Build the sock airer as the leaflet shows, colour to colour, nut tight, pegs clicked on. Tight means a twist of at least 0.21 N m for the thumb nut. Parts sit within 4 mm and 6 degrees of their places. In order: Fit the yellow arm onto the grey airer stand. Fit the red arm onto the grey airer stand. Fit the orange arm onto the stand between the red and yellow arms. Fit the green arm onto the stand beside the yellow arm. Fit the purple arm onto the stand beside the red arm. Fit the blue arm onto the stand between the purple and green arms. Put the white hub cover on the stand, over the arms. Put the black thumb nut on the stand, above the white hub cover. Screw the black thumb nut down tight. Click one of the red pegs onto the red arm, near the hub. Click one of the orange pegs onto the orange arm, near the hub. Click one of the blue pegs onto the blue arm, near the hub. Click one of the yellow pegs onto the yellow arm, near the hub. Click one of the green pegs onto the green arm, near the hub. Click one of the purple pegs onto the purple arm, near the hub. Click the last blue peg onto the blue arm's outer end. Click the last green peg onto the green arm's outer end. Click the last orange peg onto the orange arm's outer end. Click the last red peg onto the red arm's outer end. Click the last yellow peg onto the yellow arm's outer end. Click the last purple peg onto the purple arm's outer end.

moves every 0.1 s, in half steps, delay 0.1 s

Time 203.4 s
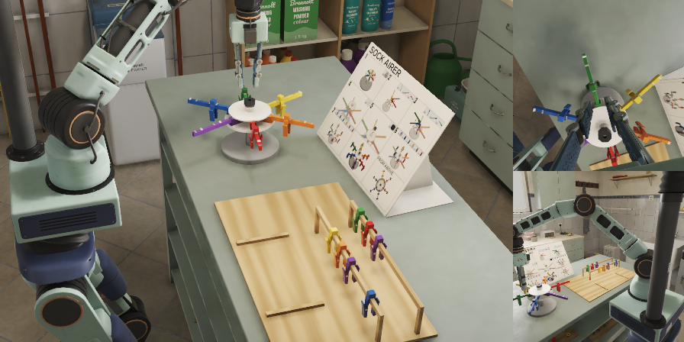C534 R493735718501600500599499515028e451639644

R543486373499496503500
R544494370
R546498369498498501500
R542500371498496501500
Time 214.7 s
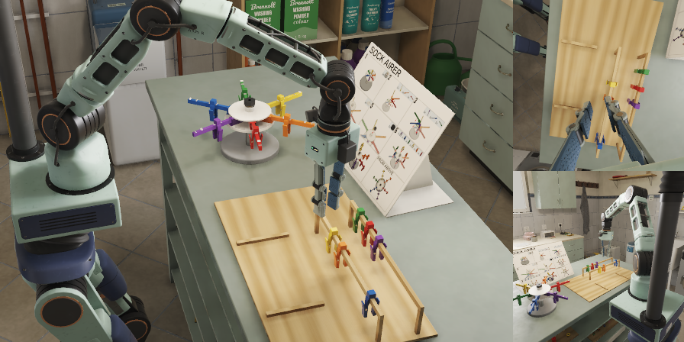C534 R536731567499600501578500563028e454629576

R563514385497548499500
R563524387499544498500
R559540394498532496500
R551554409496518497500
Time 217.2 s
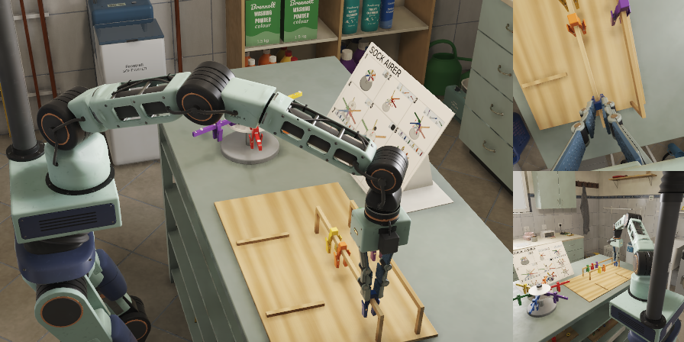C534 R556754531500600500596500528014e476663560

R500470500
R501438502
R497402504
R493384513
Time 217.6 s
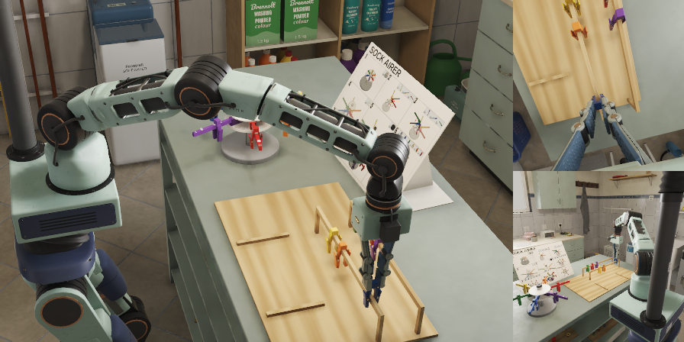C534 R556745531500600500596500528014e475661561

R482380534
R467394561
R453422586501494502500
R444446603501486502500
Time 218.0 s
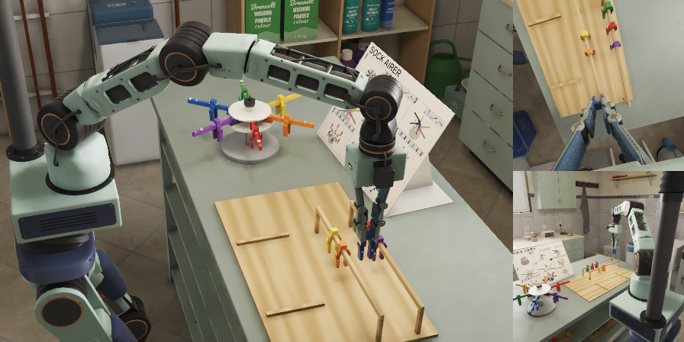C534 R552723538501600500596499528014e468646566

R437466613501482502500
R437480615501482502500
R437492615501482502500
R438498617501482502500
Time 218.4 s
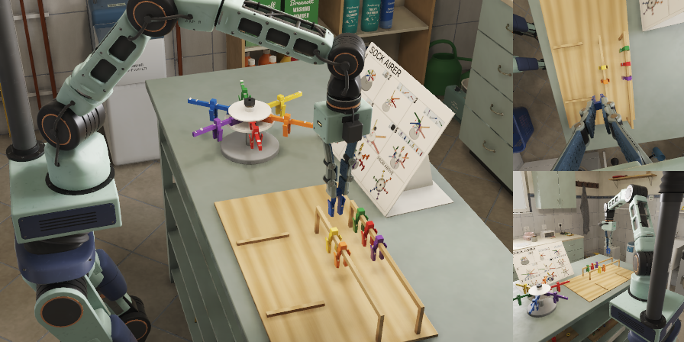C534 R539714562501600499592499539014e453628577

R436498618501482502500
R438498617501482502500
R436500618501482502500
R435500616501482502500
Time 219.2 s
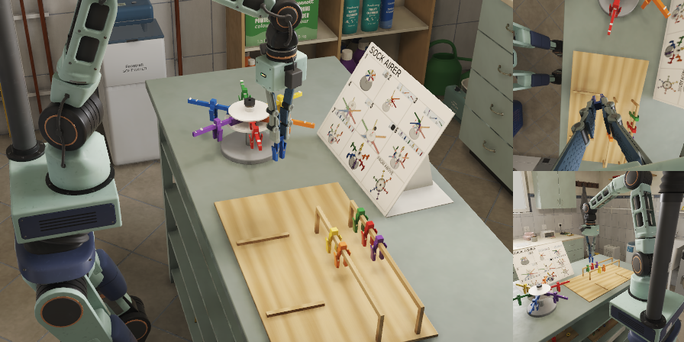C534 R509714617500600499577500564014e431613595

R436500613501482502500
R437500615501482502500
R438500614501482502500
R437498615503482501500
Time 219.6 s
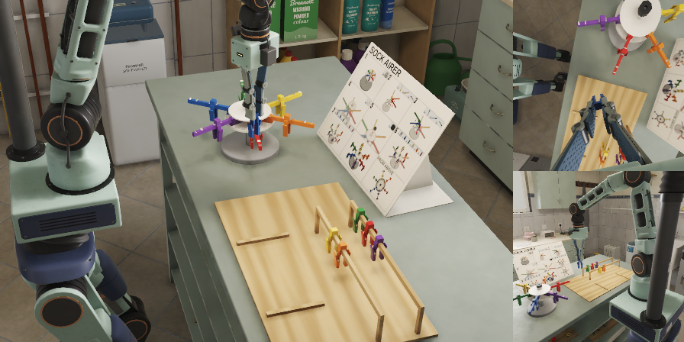C534 R495714642500600499567501574014e426611601

R436498618503482501500
R437500615501482502500
R438502617501482502500
R438502614502484499500
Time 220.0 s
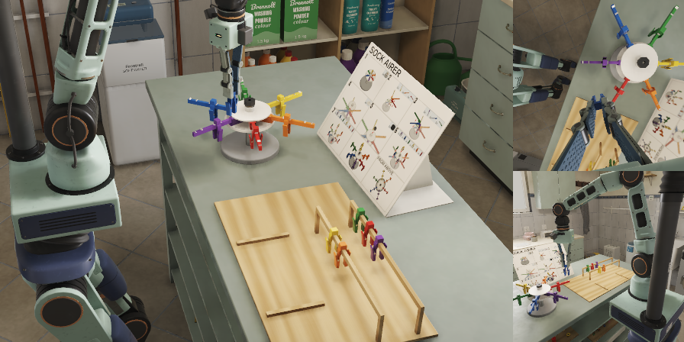C534 R481714668500600499556501583014e427612606

R437502615502482499500
R436504618503482501500
R438512617501482502500
R438522614501482502500
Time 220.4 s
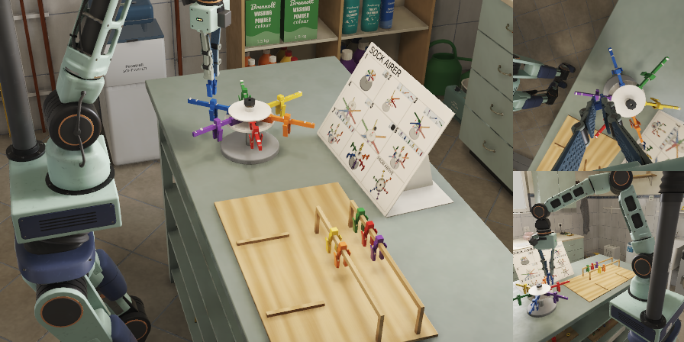C534 R467715693500600499545501589014e433616616

R443538605502488499500
R450552593504494498500
R467558561
R485550528503498501500
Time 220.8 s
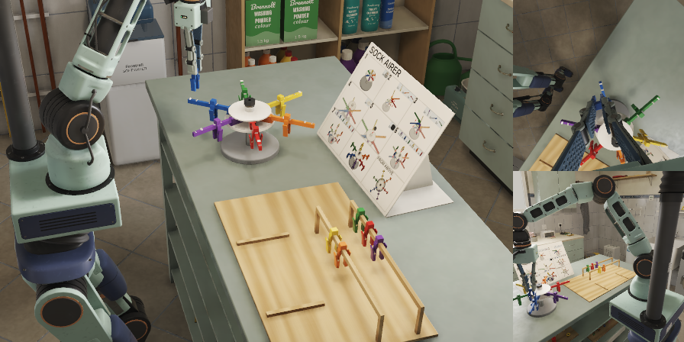C534 R456722713500600498538501592014e440625633

R497530506
hold
hold
hold
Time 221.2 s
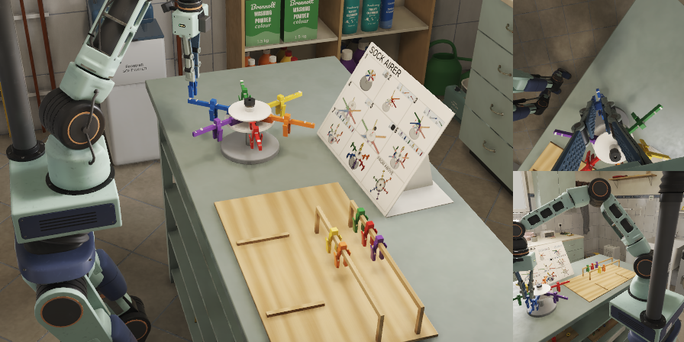C534 R454730717500600500537500593014e442628637

R501520502502500499500
R501542502504500500500
R500552500
R502550499
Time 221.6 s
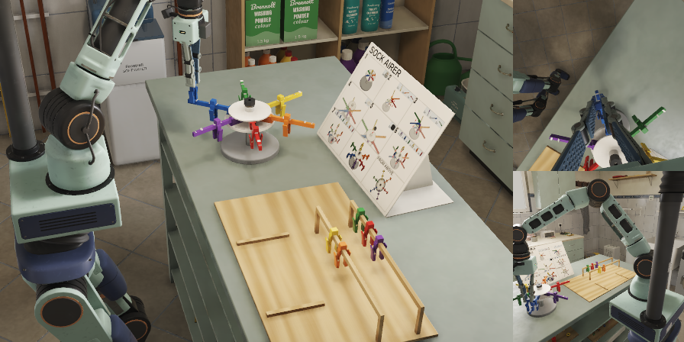C534 R455735717500600501537499593014e442629637

R500540500
R500532500
R499524498
R500518500
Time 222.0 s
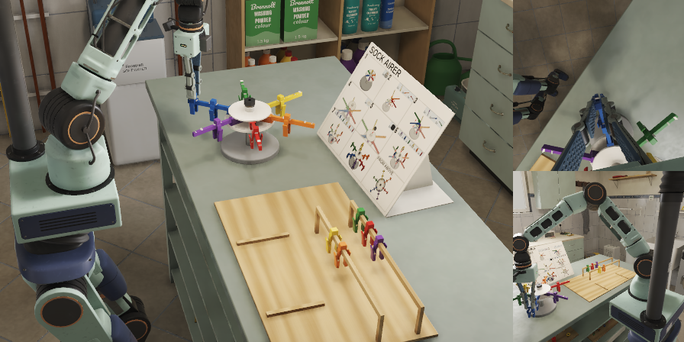C534 R455743717500600501537499593014e445631640

R500508500
hold
hold
R502502499498500501514
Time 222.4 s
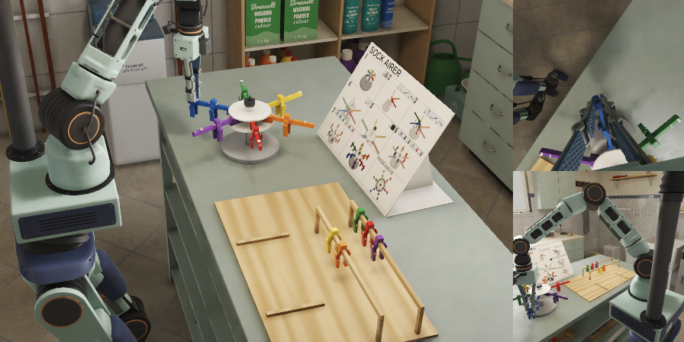C534 R455745717500600502537498593014e445632640

hold
hold
R498500501
R504486495
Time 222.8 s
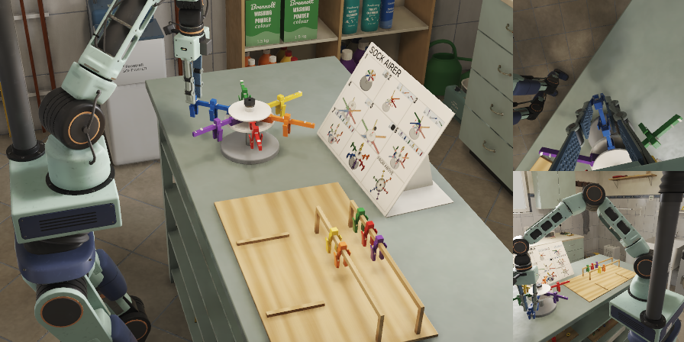C534 R455745717500600501537499593028e445632641

R516464483
R538452457502504499500
R564458425500510500500
R585470405498514501500
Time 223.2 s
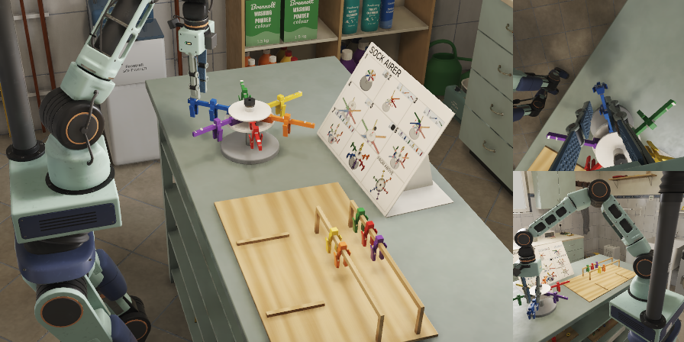C534 R461738711501600502539498592028e444628635

R592482397498522501500
R591492395500526500500
R591496395498526501500
R590498398498526501500
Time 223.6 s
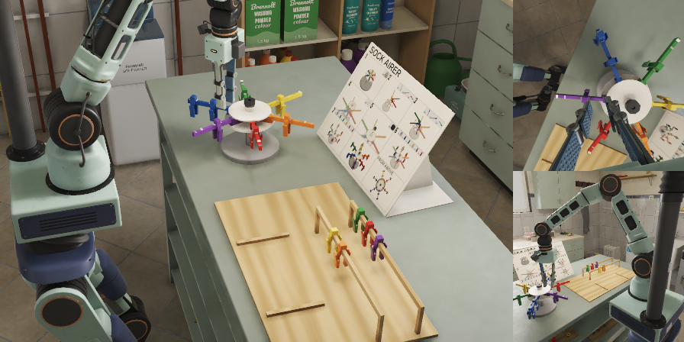C534 R478735691500600502552498585028e444622620

R591500399498526501500
R594500396497528499500
R590500398497526499500
R592502397499526498500
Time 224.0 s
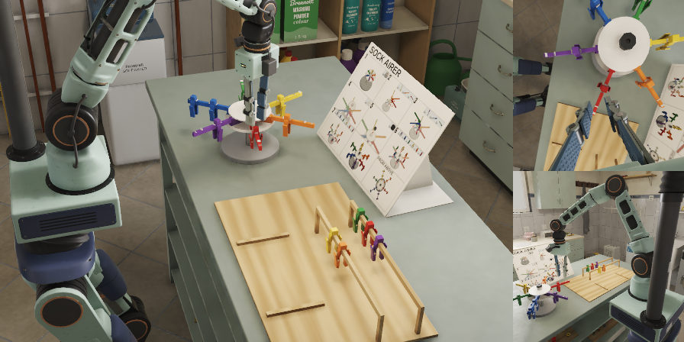C534 R500734665500600501570500572028e447622610

R594502396499526498500
R592500397498526501500
R592500397498528501500
R590502398499526498500
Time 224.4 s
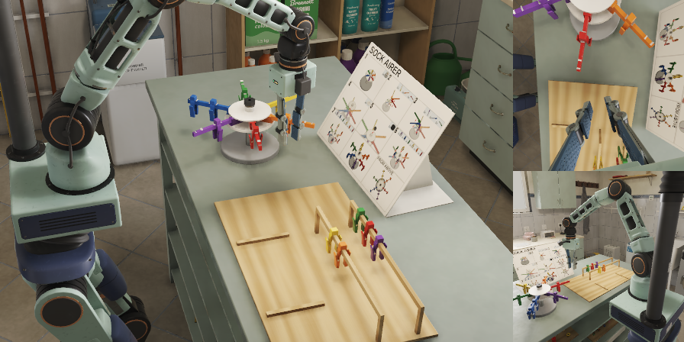C534 R518734645499600501581500559028e453624603

R593502394499526498500e541532462
R592506397497526499500e547540461
R592512397497526499500e550548467
R588522401499522498500e550554471
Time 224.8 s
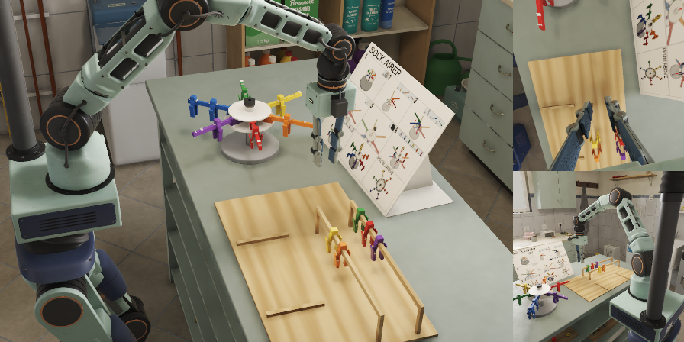C534 R541735619499600500592501539028e462632594

R584534406499516498500
R567546426499510498500
R542552455
R517540482
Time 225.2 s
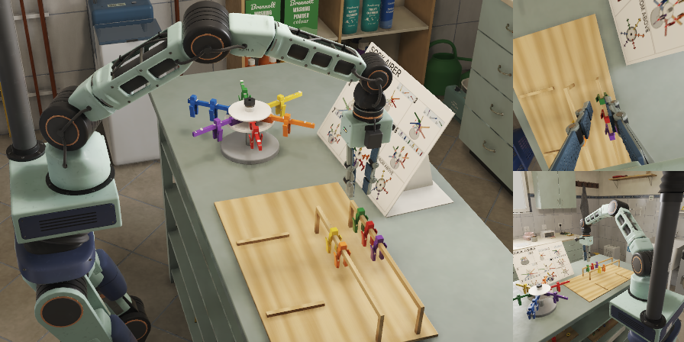C534 R557743600498600500596502528028e474646588

R506518494
hold
hold
hold
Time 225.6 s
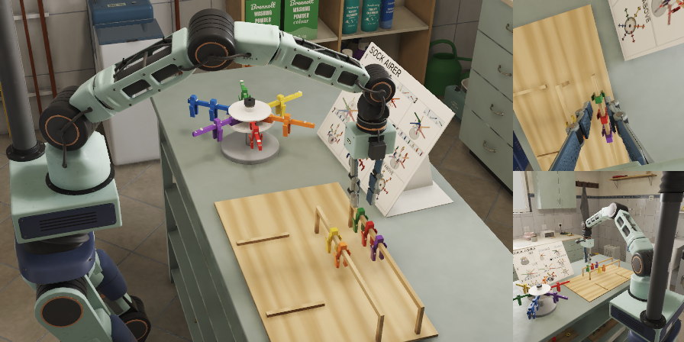C534 R558747599499600500596501528028e476649587

hold
R499516503
R500530504502502499500
R501534502
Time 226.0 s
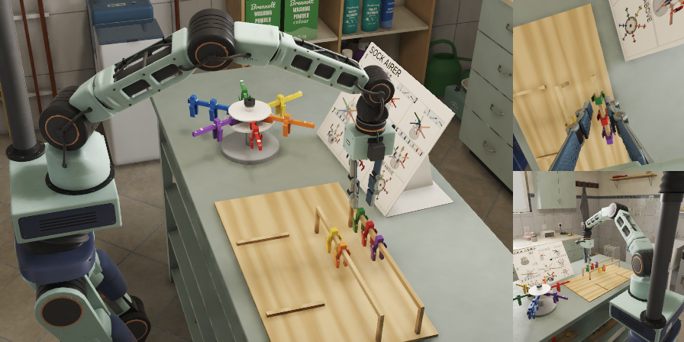C534 R558748599500600500596500529028e476649587

R500526500
R500516500
hold
hold
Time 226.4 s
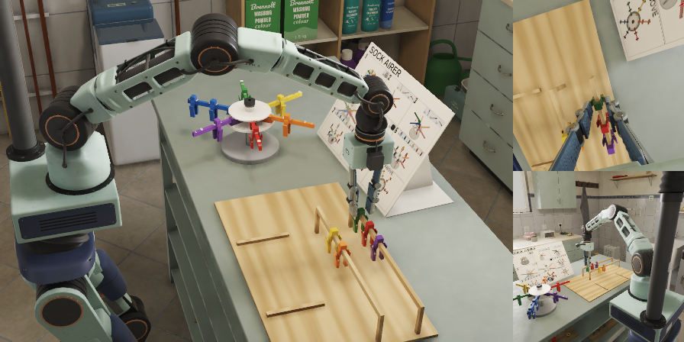C534 R558754599500600500596500528028e478652587

R500500500500500500472
hold
R500500500
hold
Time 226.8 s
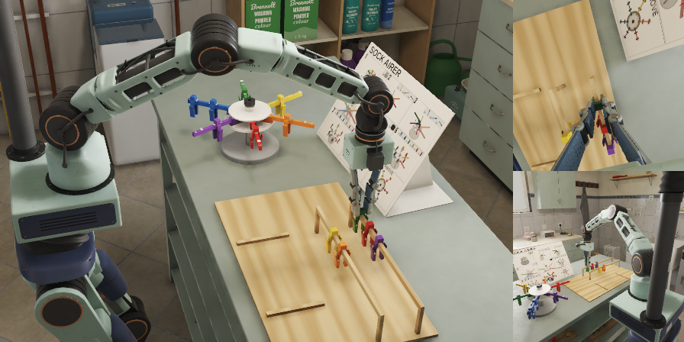C534 R558754599500600500596500528015e478652587

hold
hold
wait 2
R500470500
R500438500
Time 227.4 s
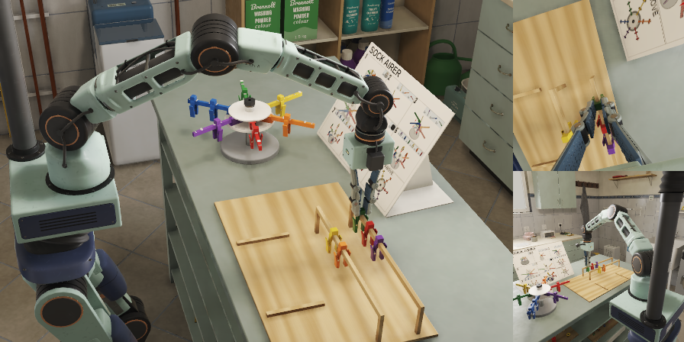C534 R558754599500600500596500528014e478652587

R499406503
R498386508
R488382529
R475392552
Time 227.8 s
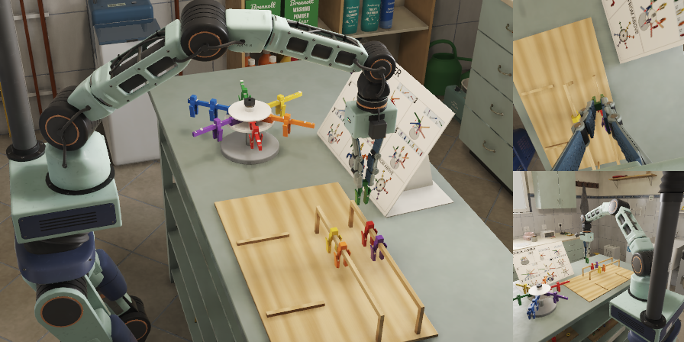C534 R558732601501600501596499527014e473644588

R462410577498500501500
R451434596
R448458607498502501500
R444472616501504502500
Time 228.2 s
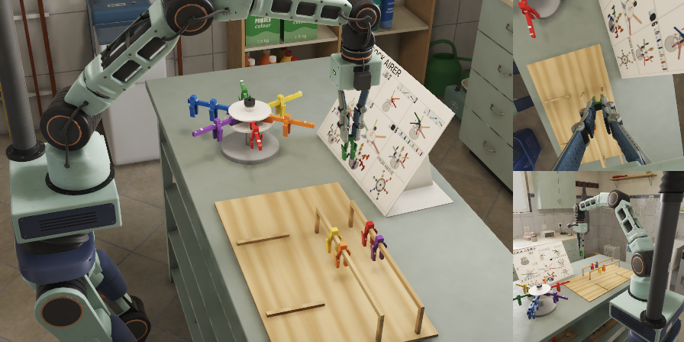C534 R549714619501600500596499527014e465635595

R442486617501504502500
R443494614501504502500
R443498619501504502500
R442500617500504500500
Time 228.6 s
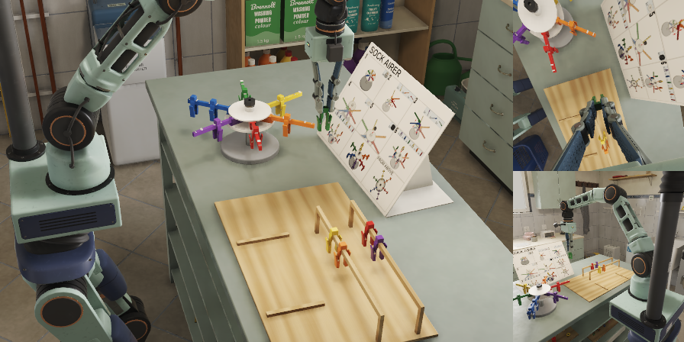C534 R536711644500600500597500524014e459629605

R440502618500504500500
R442500617
R444500616500504500500
R444500616
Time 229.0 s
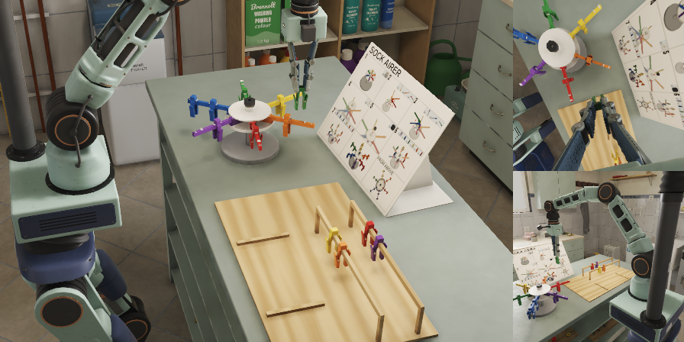C534 R524711670501600499598500522014e455628615

R442500617503504501500
R442500617503504501500
R442500617
R442502617500502500500
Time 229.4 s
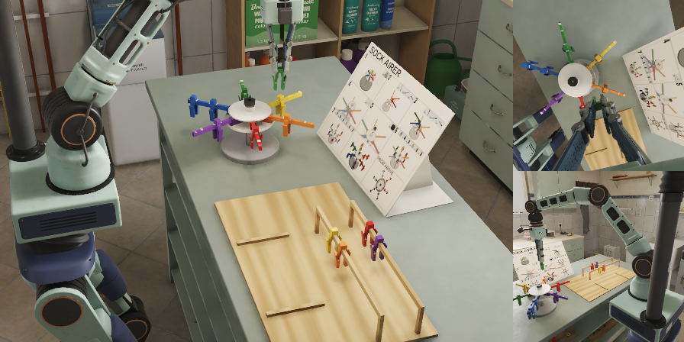C534 R513711692500600500598500519014e454631628

R444504616500504500500
R444510616500504500500
R446518615502504499500
R445530613502504499500
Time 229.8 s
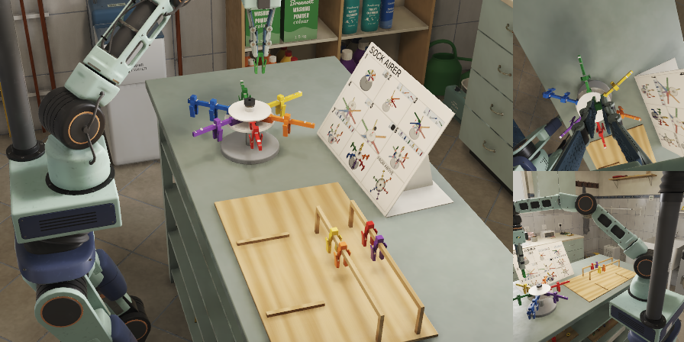C534 R498712721500600499599500516014e452641645

R450550601
R461566584
R476566553
R490554524
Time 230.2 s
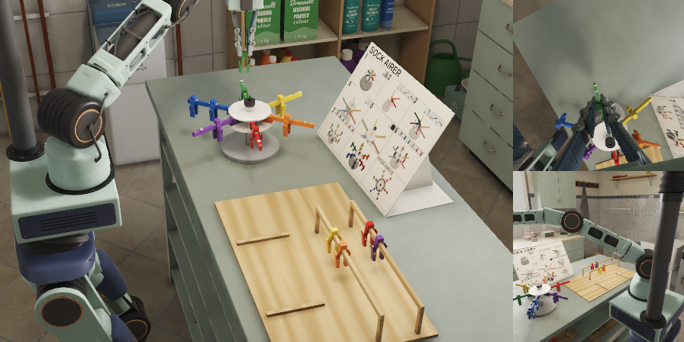C534 R488724742500600499599500514014e449658663

R498528505
hold
hold
hold
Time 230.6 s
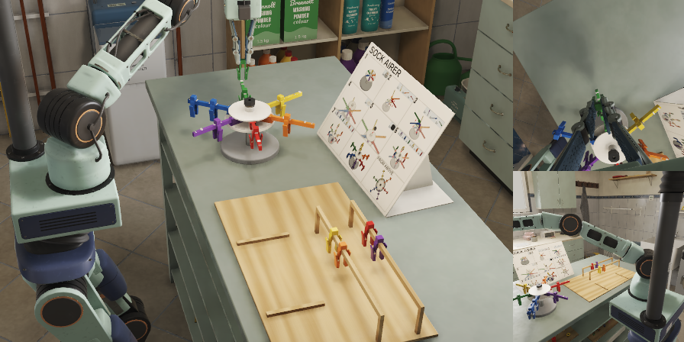C534 R488729743501600500599499514014e448660665

R497520499
R496542497502502499500
R497554499
R500548500
